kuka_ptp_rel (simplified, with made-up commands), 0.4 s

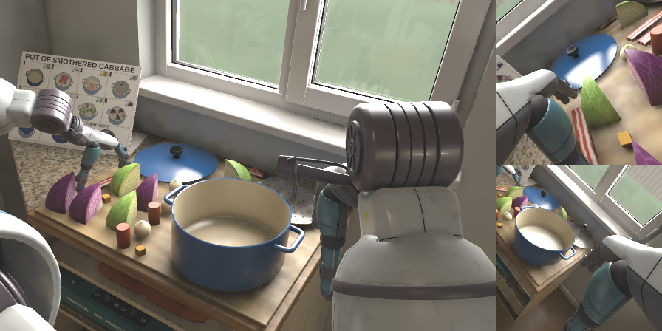R joints 33 66 44 131 -87 104 -170, 450 -453 295, 1 0 -100, 92 39 1, 119, tips 21 -14 152, 30 130 154, 6 130 154. L joints 108 64 -85 121 51 -67 60, 699 251 47, 0 1 -100, -100 7 0, 119, tips 21 20 149, 30 -136 150, 6 -136 151. Torso joints 397. Base. Camera -23 -551 672, 79 39 -48, 48 -87 9

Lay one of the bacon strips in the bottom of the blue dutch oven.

R: PTP_REL {A1 0.04, A2 0.09, A3 -0.04, A4 -0.01, A5 0.04, A6 -0.05, A7 0.05}
L: PTP_REL {A1 0.26, A2 -0.04, A3 -1.86, A4 -0.27, A5 -1.11, A6 1.26, A7 0.86}
